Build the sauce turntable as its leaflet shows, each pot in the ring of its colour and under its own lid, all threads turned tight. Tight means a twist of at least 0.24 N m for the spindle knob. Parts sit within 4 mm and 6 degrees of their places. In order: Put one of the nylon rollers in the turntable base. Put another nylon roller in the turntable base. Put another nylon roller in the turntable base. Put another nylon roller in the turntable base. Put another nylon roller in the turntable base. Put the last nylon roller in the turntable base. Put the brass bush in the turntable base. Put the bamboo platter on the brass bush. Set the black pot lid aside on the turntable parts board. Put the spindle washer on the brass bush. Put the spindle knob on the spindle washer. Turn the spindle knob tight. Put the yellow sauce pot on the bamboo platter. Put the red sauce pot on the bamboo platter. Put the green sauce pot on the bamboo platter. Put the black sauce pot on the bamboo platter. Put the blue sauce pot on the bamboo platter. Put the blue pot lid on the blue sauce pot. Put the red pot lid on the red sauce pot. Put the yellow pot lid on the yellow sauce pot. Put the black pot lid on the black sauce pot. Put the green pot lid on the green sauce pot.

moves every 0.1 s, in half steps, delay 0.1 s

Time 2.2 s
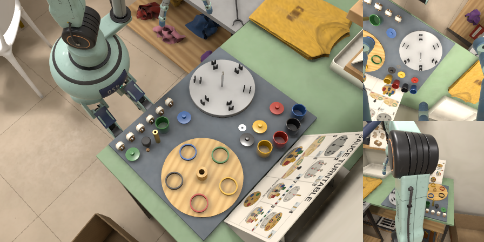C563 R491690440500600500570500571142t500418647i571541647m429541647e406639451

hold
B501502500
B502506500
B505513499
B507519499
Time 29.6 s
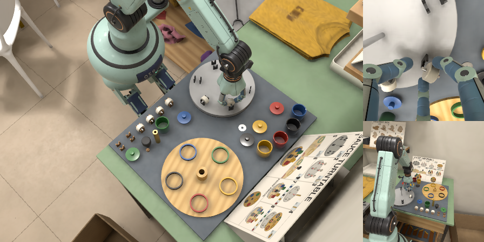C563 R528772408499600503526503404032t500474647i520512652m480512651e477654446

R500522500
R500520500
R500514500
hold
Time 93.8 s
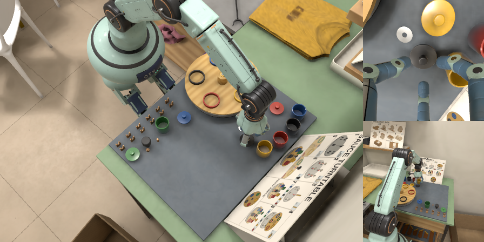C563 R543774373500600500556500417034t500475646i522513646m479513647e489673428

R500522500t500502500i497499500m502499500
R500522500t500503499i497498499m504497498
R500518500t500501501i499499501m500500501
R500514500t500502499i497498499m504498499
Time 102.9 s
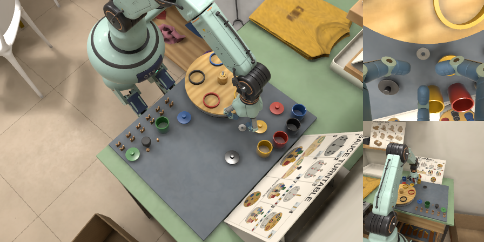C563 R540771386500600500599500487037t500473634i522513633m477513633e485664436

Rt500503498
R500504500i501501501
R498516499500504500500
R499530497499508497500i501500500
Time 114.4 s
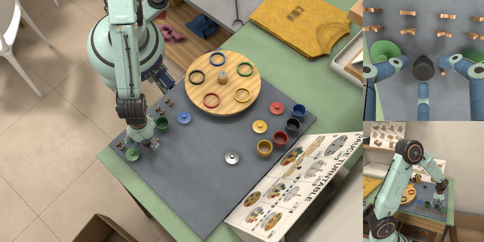C563 R454779372500600500595500532047t500469647i527516646m473515646e453654431

hold
hold
Rt500505500i496498500m504498500
hold
Rt500505500
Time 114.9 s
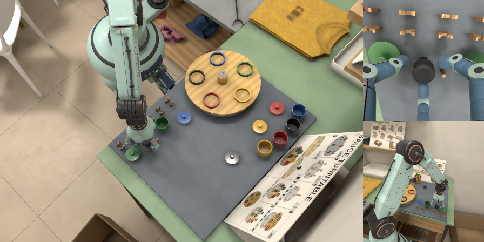C563 R454779372500600500595500532043t500471647i526515646m474515646e453654431

Rt500505500i496498500m504498500
Rt500505500i497498500m504498500
Rt500505500i497498500m504498500
Rt500505500i496498500m504498500
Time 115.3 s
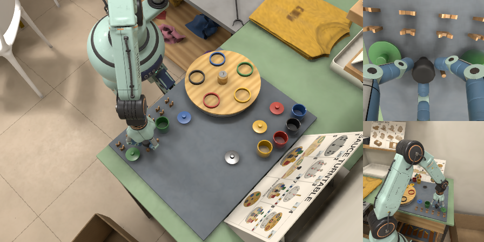C563 R454779372500600500595500532032t500477647i522513646m479512646e454654431

Rt500500499i496498500m499500500
Rt500506497i494496497m507496497
Rt500518492i480488489m521487488
Rt500523489i475485484m528484483
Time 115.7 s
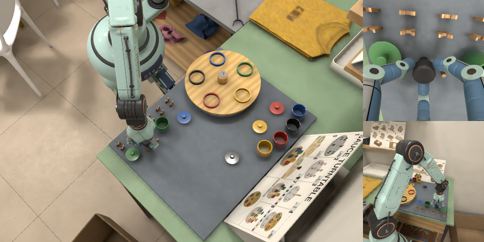C563 R454779372500600500595500532029t500478646i520512646m480512646e454654431

hold
Rm526484484
R500494500m525484484
R500486500
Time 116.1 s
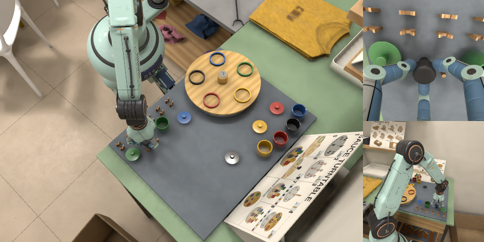C563 R454779372500600500595500532027t500480646i519511646m481512646e453653431

R500478500
R500470500
R504456502500492500500
R511442509500480500500
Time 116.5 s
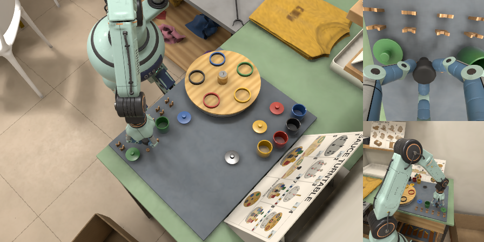C563 R454773372500600500594500533027t500480646i519511646m481512646e453651436

R531428525500458500500
R550420540500438500500
R568428554500432500500t500522488i474484483m527483482
R579444564502430501500t500525486i471483480m530481479
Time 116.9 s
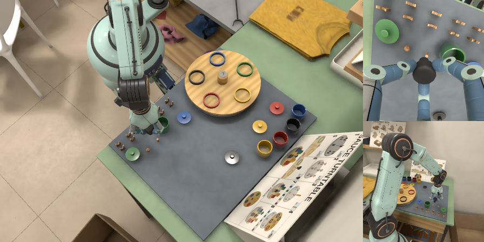C563 R462757378500600499577501564027t500480646i519511646m481512646e454644451

R589456570503426499500t500527484i468481476m533480475
R590468573503426499500t500528483i467480475m534479474
R594476575501428498500
R594484575501428498500
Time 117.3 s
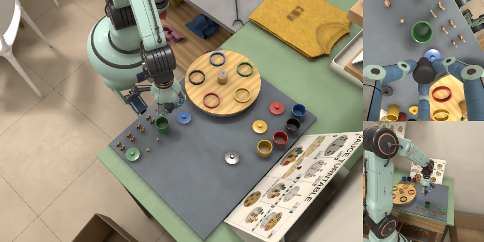C563 R481748394499600499531501595026t500480646i519511645m481512646e452641464

R596488575503426499500
R593492576503428499500
R597496578503428499500
R594498575503430499500
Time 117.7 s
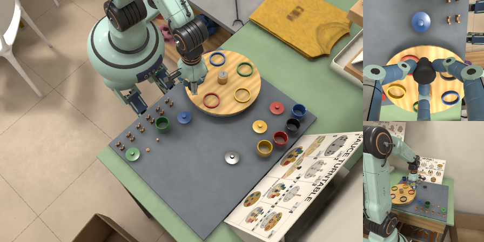C563 R502746411499600499477501597026t500481646i519511645m481512646e451640466

R591500571503432497500
R581504564503440497500
R558512546501464498500
R534518526501488498500
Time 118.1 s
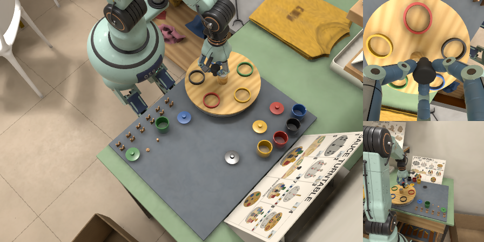C563 R520746425499600499435500576026t500481646i519511645m481512646e456642464

R518514514t500525486i469481478m532480477
R508508506t500520490i476485485m525483484
R503504503
hold
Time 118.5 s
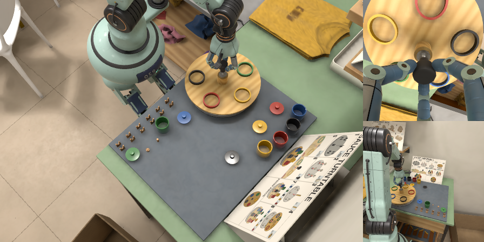C563 R523748428500600500434500575027t500480646i519511645m481511646e458642463

Rm525484484
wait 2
R500502500
R501506498
R501510498
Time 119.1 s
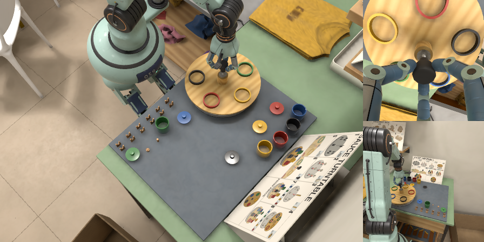C563 R523749428500600500434500575027t500480646i519511645m481511646e458642463

R500512500
R500512500
R500514500
R500512500
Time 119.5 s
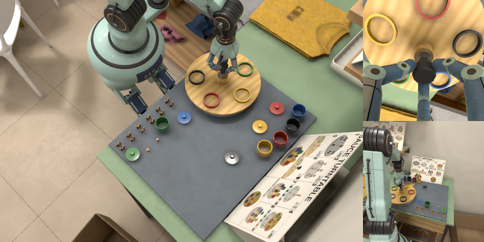C563 R524752428500600500434500575027t500480646i519511645m481511646e459643462

R500510500
hold
Rt500523488i473484482m528482481
Rt500526486i470482479m531480477
Rt500528483i467480475m534479473
R500504500500506500500
